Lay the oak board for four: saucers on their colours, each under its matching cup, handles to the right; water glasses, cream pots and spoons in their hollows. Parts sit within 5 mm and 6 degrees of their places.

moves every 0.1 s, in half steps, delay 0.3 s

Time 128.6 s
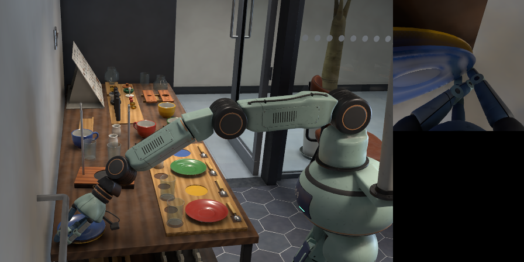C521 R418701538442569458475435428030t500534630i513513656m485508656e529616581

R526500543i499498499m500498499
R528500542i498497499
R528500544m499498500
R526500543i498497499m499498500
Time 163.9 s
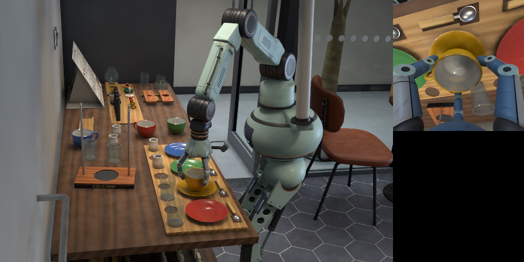C521 R511689622500600500451500413079t500450646i540523646m459522646e541563674

R500500500t500505500i491496499m509496499
Rt500501500i500500501m501500500
Rt500498500i502501500m498501500
Rt500496500i503502500m497502500
Rt500490500i510506500m491506500
Rt500492500m491506500
Rt500497500i506504500m494504500
Rm498501500
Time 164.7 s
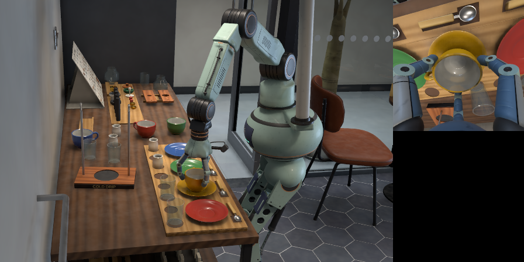C521 R511690622500600500451500413086t500447647i543525647m457524647e541563674

R497484503
R494456508
R478440523502500501500t500513500i491494500m510495500
R456438546500498503500
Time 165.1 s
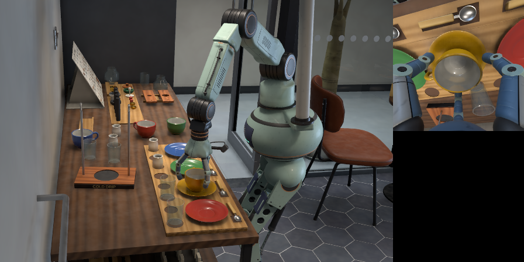C521 R511689622500600500451500413101t500442647i550529647m449529647e541563674

R437452565499496504500i490494500m510495500
R430474577499496504500t500507500i490494500m510494500
R424494580502496504500t500511500i490494500m510494500
R423506582500494506500t500503499i497498499m503498499
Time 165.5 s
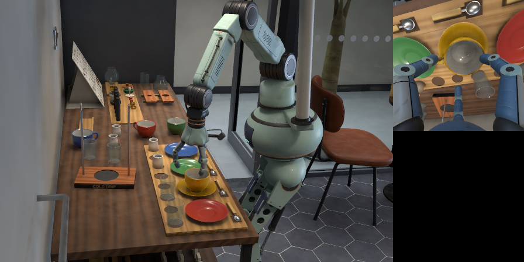C521 R504677629498600499452498412082t500453647i543525647m457525647e540554684

R423512582500494506500t500508498i490494497m510494497
R425512583500496506500t500502499i496498499m503498499
R426512579500496506500t500508499i490494498m510495498
R426512579500494506500t500500501i499500501m501500501
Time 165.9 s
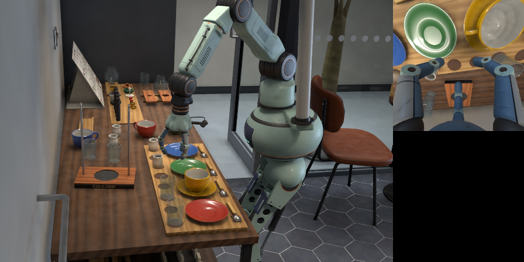C521 R487676647495600499456496410063t500461646i534519647m466520646e533552693

R424512580500494506500t500506500i492496499m508496499
R426512581500496506500t500498502i504503502m496502502
R423512582500496506500t500498501
R424512580500496506500
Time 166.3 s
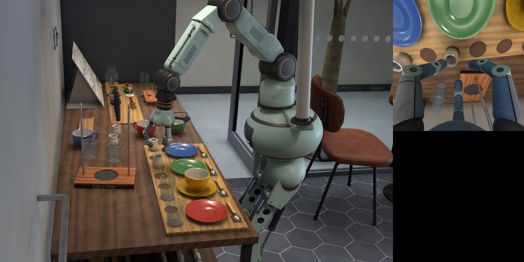C521 R470679665491600498460495409049t500466646i527515645m473516645e525555702

R424512580499496507500
R424512580499496507500
R426512581500496506500
R426512581500494506500
